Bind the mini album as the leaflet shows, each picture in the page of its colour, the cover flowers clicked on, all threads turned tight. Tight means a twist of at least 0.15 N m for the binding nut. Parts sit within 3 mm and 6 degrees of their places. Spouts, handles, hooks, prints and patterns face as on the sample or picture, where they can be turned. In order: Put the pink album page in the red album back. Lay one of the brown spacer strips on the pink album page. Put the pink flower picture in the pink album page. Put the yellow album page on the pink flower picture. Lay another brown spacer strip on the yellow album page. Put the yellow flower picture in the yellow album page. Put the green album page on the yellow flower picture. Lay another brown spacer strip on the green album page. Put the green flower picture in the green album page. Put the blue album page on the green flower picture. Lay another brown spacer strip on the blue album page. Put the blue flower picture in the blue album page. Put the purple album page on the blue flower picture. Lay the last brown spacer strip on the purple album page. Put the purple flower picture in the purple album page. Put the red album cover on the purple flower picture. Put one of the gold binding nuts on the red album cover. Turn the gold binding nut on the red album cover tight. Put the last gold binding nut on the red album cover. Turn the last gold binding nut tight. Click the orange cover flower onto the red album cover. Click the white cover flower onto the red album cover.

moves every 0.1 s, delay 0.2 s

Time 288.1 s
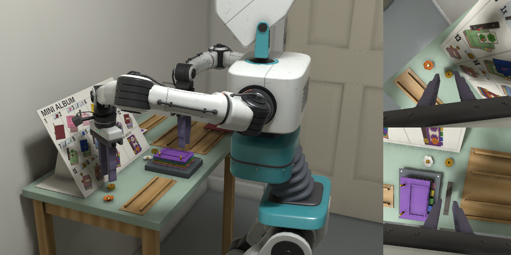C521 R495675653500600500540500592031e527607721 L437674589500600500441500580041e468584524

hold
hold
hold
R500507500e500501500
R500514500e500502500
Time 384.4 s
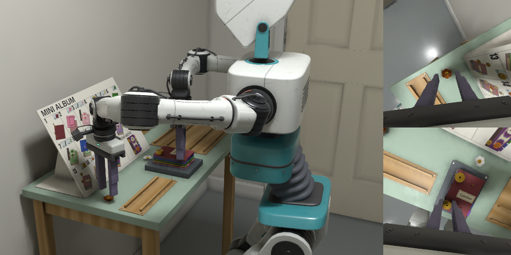C521 R492670621500600500517500599023e507606695 L439677574500600500428500570046e473590509

R500500500500518500500
R500500501500517500500
R500500500500499500500
hold
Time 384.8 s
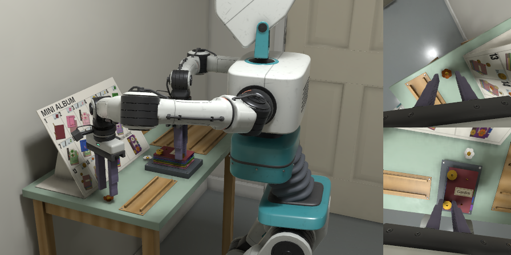C521 R492670621500600500542500591023e506606695 L439677574500600500428500570046e473590509

hold
hold
hold
R500500500500515500500
R500500500500529500500
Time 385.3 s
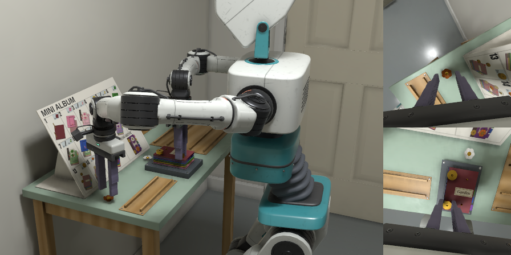C521 R492670621500600500539500592023e506606695 L439677574500600500428500570046e473590509

R500500500500534500500
R500500500500535500500
R500500500500535500500
R500500500499533500500e501498502
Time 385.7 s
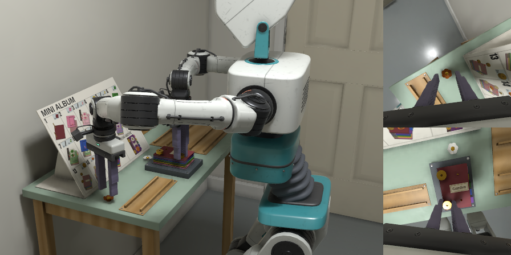C521 R492670621501600500572499570023e506606695 L439677574500600500428500570046e473590509

R500500500499521500500
R500500500500508500500
hold
R500500500500502500500
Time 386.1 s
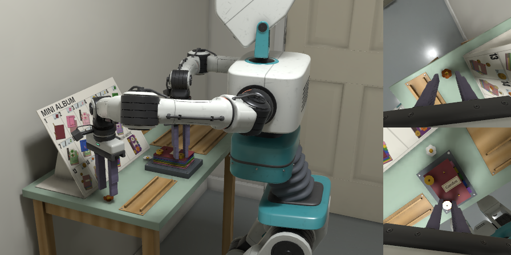C521 R492670621501600500592499540023e507606695 L439677574500600500428500570046e473589509

hold
L500501500
L500504500
L500508499
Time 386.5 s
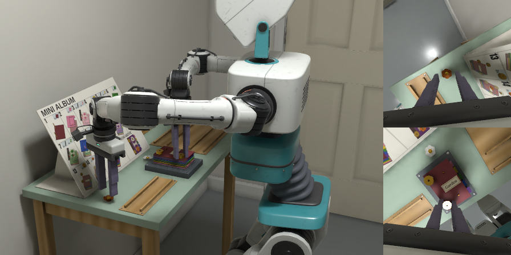C521 R492670621501600500592499539023e507606695 L439677574500600500428500570046e473590509

L500511499
L500512499
L500510500
L500508500
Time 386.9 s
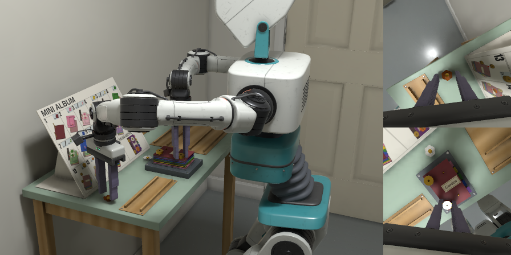C521 R492670621501600500592499539023e507606695 L439681573500600500428500570046e472591510

L500505500
hold
hold
R500500500500500500513 L500499500500500500479
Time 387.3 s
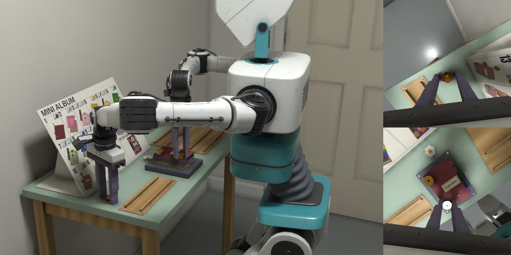C521 R492670621501600500592499539023e507606695 L439684573500600500428500570046e472592510

hold
hold
hold
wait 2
R500499500 L500500500500500500494
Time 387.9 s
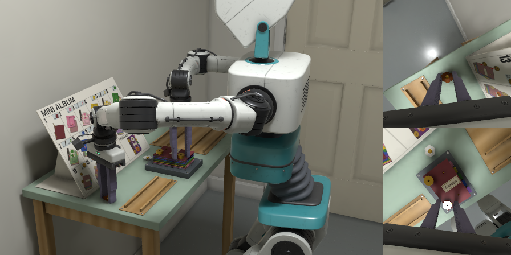C521 R492670621501600500592499539036e507606695 L439684573500600500428500570030e472592510

R500495501 L500496500
R499490503500499500500 L500491500
R497488510500494500500 L500484501
R495489517500489500510 L501479501
R494494522500485500500 L502474502
